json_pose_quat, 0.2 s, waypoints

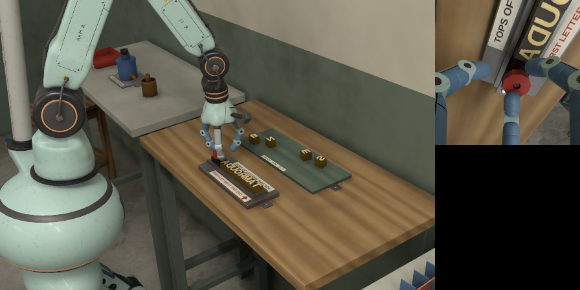R 339 -117 57, 2 0 -100, -99 17 -2, 37, tips 0 -29 147, 29 13 146, -12 13 139. Base. Camera -288 -1203 756, 43 76 -48, 85 -53 -8
{"arm": {"position": [0.339, -0.117, 0.057], "rotation": [0.011, -0.646, 0.763, -0.006], "gripper": 0.037, "thumb": [0.000, -0.029, 0.147], "index": [0.029, 0.013, 0.146], "middle": [-0.012, 0.013, 0.139]}, "base": [0.000, 0.000, 0.000]}

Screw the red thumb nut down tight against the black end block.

{"arm": {"position": [0.337, -0.116, 0.054], "rotation": [0.010, -0.648, 0.762, -0.005], "gripper": 0.054, "thumb": [0.000, -0.030, 0.147], "index": [0.029, 0.017, 0.146], "middle": [-0.035, 0.021, 0.149]}}
